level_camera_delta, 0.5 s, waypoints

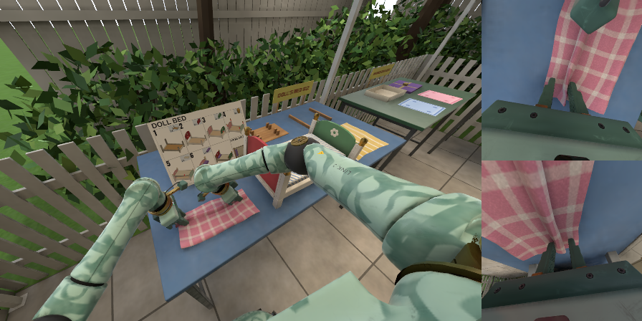R -14 559 388, 44 85 27, -53 0 85, 26. L -211 561 288, 25 96 15, 53 -1 -85, 26. Base. Head -22 43. Camera 1380, 0 68 73, 100 0 0

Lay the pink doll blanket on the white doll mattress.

R481456525501507506504 L484458533501507501504 B500500500 E500500
